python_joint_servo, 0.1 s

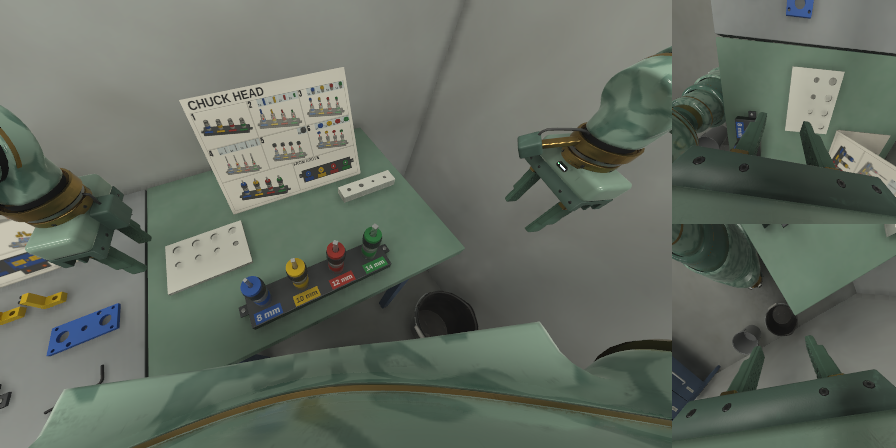R joints 71 88 -60 131 -126 117 95, 321 -378 215, 0 0 -100, 100 -1 0, 58. L joints 76 74 -65 136 133 -122 -156, 325 296 207, 0 -1 -100, 98 18 -1, 48. Torso joints 378. Base. Camera 122 -9 542, 54 -7 -84, -12 -99 0
right.servo_j([1.234, 1.537, -1.039, 2.290, -2.192, 2.035, 1.655])
right.gripper.move(0.058)
left.servo_j([1.324, 1.283, -1.131, 2.374, 2.327, -2.123, -2.729])
left.gripper.move(0.048)
torso.move(0.378)
base.move(0.000, 0.000, 0.000)

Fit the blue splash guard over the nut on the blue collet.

right.servo_j([1.234, 1.537, -1.039, 2.289, -2.194, 2.037, 1.653])
left.servo_j([1.306, 1.349, -1.114, 2.320, 2.315, -2.110, -2.768])
